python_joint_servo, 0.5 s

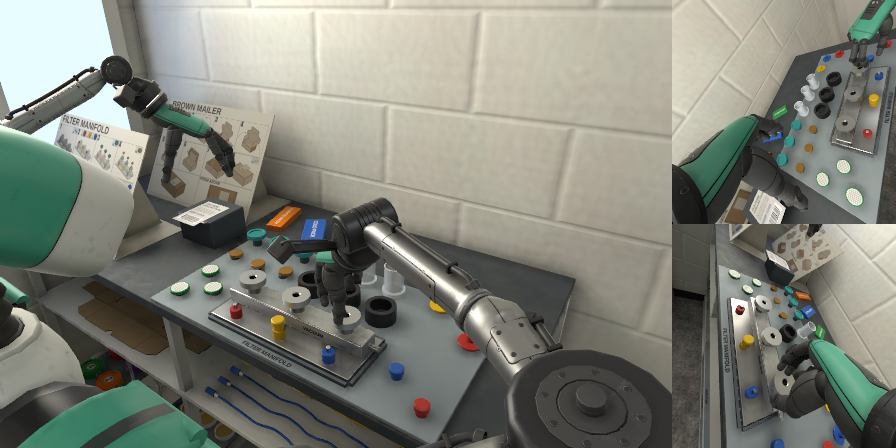R joints 121 53 -102 118 96 -53 14, 468 -67 113, 1 1 -100, 61 79 1, 34, tips 15 22 125, 24 71 125, 6 71 125, -10 40 66, -22 40 59. L joints 128 69 -92 94 110 -78 -9, 516 287 248, 0 0 -100, -78 63 0, 96, tips 15 12 123, 21 -106 124, 4 -106 125, -13 -107 122, -28 -104 102. Torso joints 219. Base. Camera -7 -434 564, 71 54 -45, 59 -81 -2
right.servo_j([2.118, 0.933, -1.784, 2.056, 1.678, -0.917, 0.236])
right.gripper.move(0.034)
right.move_thumb(0.015, 0.022, 0.125)
right.move_index(0.024, 0.071, 0.125)
right.move_middle(0.006, 0.071, 0.125)
right.move_ring(-0.010, 0.040, 0.066)
right.move_little(-0.022, 0.040, 0.059)
left.servo_j([2.242, 1.197, -1.604, 1.649, 1.922, -1.363, -0.163])
left.gripper.move(0.096)
left.move_thumb(0.015, 0.012, 0.123)
left.move_index(0.021, -0.106, 0.124)
left.move_middle(0.004, -0.106, 0.125)
left.move_ring(-0.013, -0.107, 0.122)
left.move_little(-0.028, -0.104, 0.102)
torso.move(0.219)
base.move(0.000, 0.000, 0.000)

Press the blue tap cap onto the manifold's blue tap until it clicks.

right.servo_j([2.131, 1.122, -1.917, 2.181, 1.238, -1.041, 0.889])
right.move_thumb(0.015, 0.023, 0.124)
right.move_little(-0.021, 0.040, 0.058)
left.servo_j([2.235, 1.198, -1.608, 1.650, 1.921, -1.356, -0.166])
torso.move(0.221)
